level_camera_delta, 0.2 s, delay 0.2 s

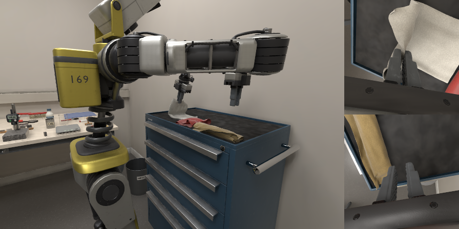R 261 87 677, -3 100 5, 82 0 58, 16. L 45 120 1014, -20 95 24, 58 31 -75, 5. Base. Camera 614, 0 20 98, 100 0 0

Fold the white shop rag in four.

R500500500 L520513473510501506499 B500500500
